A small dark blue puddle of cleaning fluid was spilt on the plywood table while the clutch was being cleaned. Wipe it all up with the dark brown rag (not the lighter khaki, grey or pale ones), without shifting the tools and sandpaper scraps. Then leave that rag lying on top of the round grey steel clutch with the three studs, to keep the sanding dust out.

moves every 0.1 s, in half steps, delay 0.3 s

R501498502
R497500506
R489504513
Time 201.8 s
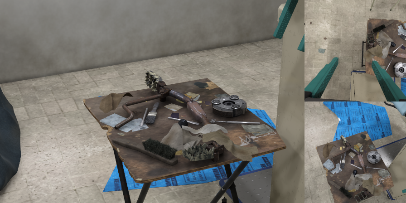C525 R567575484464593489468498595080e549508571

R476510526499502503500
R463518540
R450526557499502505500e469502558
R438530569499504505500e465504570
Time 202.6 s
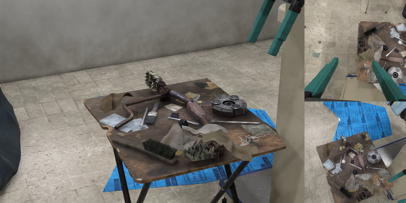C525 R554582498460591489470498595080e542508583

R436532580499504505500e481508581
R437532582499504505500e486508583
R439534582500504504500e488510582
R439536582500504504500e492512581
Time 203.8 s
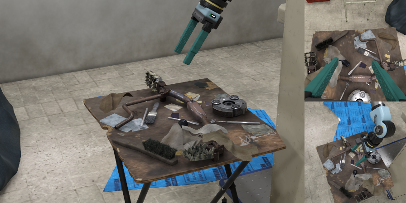C525 R513605550449585490478499598080e533515637

R447534587499504505500e521526576
R448534589499504505500e525528574
R450534588499504505500e528530572
R451532587499504505500e529530569
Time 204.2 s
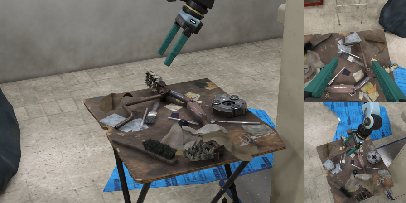C525 R501612568445583490481499598080e536520654

R454530583499504505500e528528560
R461526572499504505500e525526550
R471520554
R483512533499502503500
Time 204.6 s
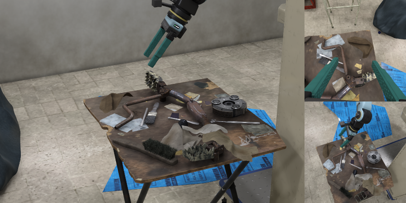C525 R489620587442581491484500599080e542526670

R491504517
hold
R501498502
hold
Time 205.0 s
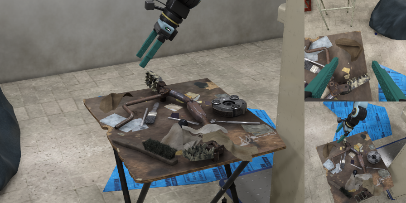C525 R484624597439579491486500599080e546530678

hold
hold
hold
R501498497
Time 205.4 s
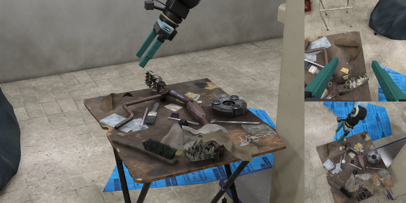C525 R483624598439579491486500599080e547531679

hold
hold
R500498500501500502460
R494506497500500500460
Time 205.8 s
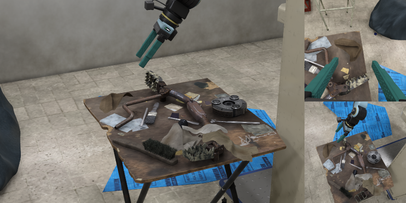C525 R483624597439579491486500599080e547530679

R485516490500498500464
R468530482e472534484
R454542474500496500500e463548477
R446552467501496497500e458550469
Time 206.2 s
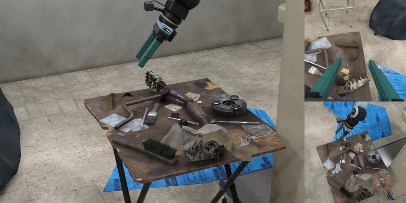C525 R482625597439579491486500599061e546531678

R443554466501496497500
R445554470500494500500
R453550475
R463544480500498500500e476540475
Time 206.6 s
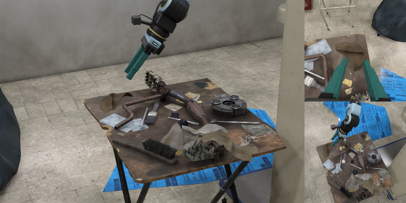C525 R471636590441580490483500598038e536542670

R474532487e485536486
R483530494
R485530495
R488526495
